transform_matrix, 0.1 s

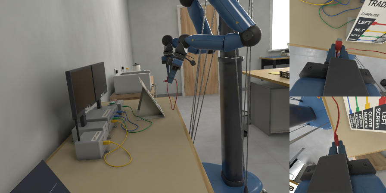R 236 -171 232, 0 0 -100, 100 -9 0, 10. L 257 160 232, 42 0 -91, 0 -100 0, 19. Base. Camera 326 1426 411, 6 -98 -20, -100 -4 -9
right matrix: 0.094 0.996 -0.001 0.236 0.996 -0.094 -0.004 -0.171 -0.004 0.000 -1.000 0.232; gripper: 0.010
left matrix: 0.907 -0.004 0.421 0.257 -0.004 -1.000 -0.001 0.160 0.421 -0.001 -0.907 0.232; gripper: 0.019
base: 0.000 0.000 0.000

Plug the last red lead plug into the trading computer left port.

right matrix: 0.094 0.996 -0.001 0.236 0.996 -0.094 -0.005 -0.170 -0.005 0.000 -1.000 0.232; gripper: 0.000
left matrix: 0.907 -0.004 0.421 0.257 -0.004 -1.000 -0.002 0.160 0.421 0.000 -0.907 0.232; gripper: 0.000
base: 0.005 0.051 -0.001
